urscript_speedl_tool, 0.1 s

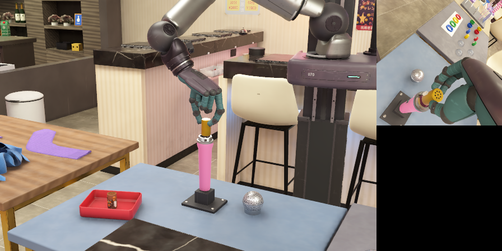R 45 311 1124, 0 100 0, 91 0 -41, 17, tips 15 30 124, 24 62 125, 6 61 125, -10 43 56, -22 41 51. Base. Camera 548, 0 28 96, 100 0 0

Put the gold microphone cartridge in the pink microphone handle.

speedl(in_tool([0.008, -0.014, -0.001, -0.08, 0.04, -0.09]), a=5)
rq_move(251)
set_thumb([0.000, 0.000, 0.000])
set_index([0.000, 0.000, 0.000])
set_middle([0.000, 0.000, 0.000])
set_ring([0.000, 0.000, 0.000])
set_little([0.000, 0.000, 0.000])
set_base([0.000, 0.000, 0.00])
